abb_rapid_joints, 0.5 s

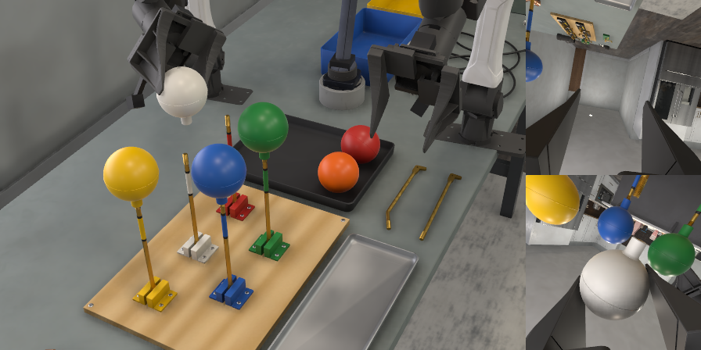R joints 16 3 102 -7 58 -42, 534 -93 296, 66 75 -12, -65 47 -60, 74. L joints 9 -6 101 19 91 1, 501 232 269, 91 -13 -40, 14 99 -1, 75. Camera 1339 393 842, -73 -32 -60, -37 93 -4
T_ROB_R: MoveAbsJ [16.3,3.1,102.0,-6.9,57.9,-41.5], vmax, fine, tool0;
T_ROB_R: g_MoveTo 73.5;
T_ROB_L: MoveAbsJ [8.9,-6.4,101.3,18.6,90.6,1.0], vmax, fine, tool0;
T_ROB_L: g_MoveTo 75.0;

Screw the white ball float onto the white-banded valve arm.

T_ROB_R: MoveAbsJ [16.3,9.9,101.4,-13.4,57.4,-43.2], vmax, fine, tool0;
T_ROB_R: g_MoveTo 68.8;
T_ROB_L: g_MoveTo 74.7;
